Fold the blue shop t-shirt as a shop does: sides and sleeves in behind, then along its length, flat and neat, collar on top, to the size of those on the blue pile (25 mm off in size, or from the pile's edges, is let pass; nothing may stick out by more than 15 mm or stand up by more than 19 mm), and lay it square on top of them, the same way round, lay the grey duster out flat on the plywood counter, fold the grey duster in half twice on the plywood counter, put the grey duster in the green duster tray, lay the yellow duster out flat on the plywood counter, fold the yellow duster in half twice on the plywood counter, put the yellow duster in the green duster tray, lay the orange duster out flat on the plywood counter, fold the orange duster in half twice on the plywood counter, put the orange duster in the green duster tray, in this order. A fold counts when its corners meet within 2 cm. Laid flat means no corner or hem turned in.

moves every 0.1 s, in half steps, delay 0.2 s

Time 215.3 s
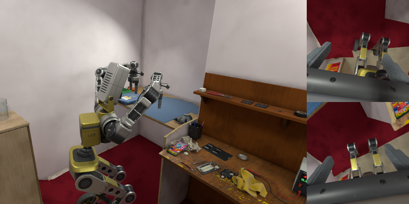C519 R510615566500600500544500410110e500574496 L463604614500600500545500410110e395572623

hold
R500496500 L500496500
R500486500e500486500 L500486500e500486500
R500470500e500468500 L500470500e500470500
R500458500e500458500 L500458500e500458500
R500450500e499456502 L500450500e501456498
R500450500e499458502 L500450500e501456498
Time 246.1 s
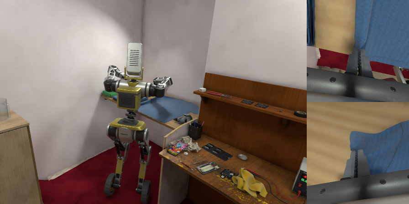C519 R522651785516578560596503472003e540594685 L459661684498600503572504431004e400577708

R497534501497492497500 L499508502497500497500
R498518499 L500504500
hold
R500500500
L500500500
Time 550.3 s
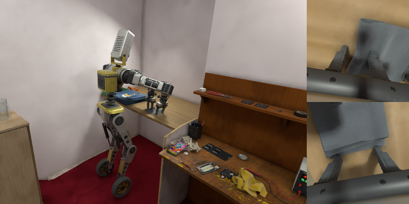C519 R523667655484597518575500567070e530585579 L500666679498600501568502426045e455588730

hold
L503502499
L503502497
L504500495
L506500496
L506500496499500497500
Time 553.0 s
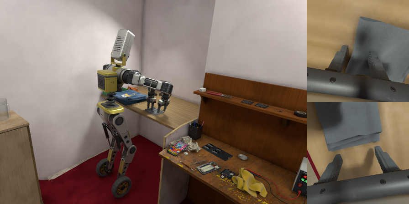C519 R527660651484597518575500567070e528582574 L500667679499600501568502427045e455589729

R528464487498514499500 L468502531499498502500
R533462486498516499500 L468502531
R535460485498516499500 L468502529500498500500
R535458485498514499500 L469502527
R534458487498514499500 L472502526501498503500
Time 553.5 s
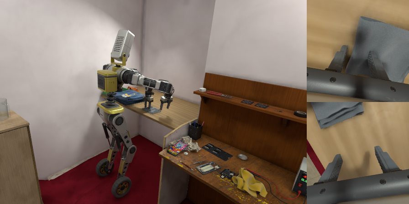C519 R534651647487597518582500557070e525580569 L493667686498600501570502428045e450586737

R536460487496516499500 L477502524501496503500
R534462487496516499500 L481502519
R532466488498514499500 L485502514500498500500
R529468489498514499500 L490500509
R526472492499514497500 L494492504
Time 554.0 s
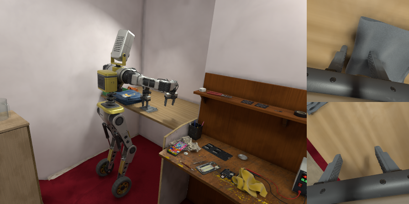C519 R544640643491598518590501544070e524577567 L486667692498600502571502430045e445585744

R521478495499516497500 L499484502
R515486495496516499500 L503472499
R510490495498514499500 L503464497
L504464495
L506472496e505476498
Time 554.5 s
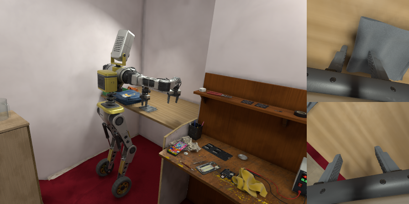C519 R550633641494598517595500531070e524576566 L485663694498600502572502430045e444583746

L507482492501500503500e512482489
L511490487503500503500e517494483
L517492481503500503500
L522494474503500503503
L528496468505500504500
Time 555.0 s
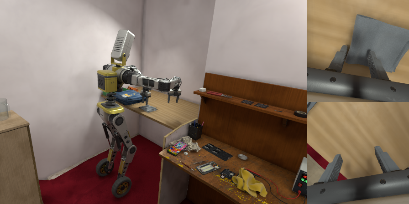C519 R551632641495598517596500528070e523576566 L486656692497600503572504430045e446579744

L535496461505500504500
L539496456503500503500
L542496453503500503500
L543498450503500503500
L543498450503500503503
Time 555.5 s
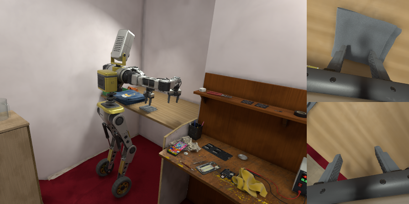C519 R551632641495598517596500528070e523576566 L495655682494600506571509431048e454580733

L528498468
hold
hold
hold
hold
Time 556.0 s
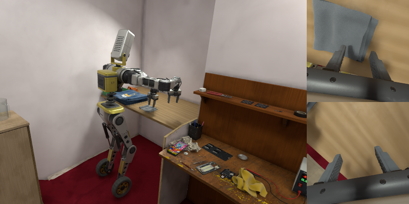C519 R551632641495598517596500528070e523576566 L503655672491599509571513431051e460582720

hold
L500500500
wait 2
L499518496e503504492
L497534490498500499500e504514489
L495538490
L496532492499500497503
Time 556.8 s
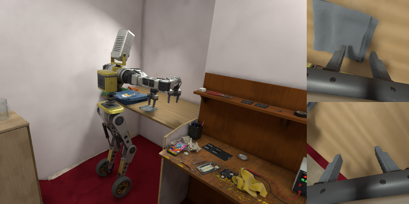C519 R551632641495598517596500528070e523576566 L503656672491599508571512431051e461582719

L498526493
L498522495
L499516497
L500514500498500499500
L500510500
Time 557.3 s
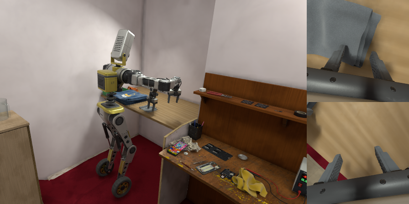C519 R551632641495598517596500528070e523576566 L502664670492599508571511431054e460587717

L499506502500500500495
hold
L497502503502500501496
L497500503
L494500504501500503495
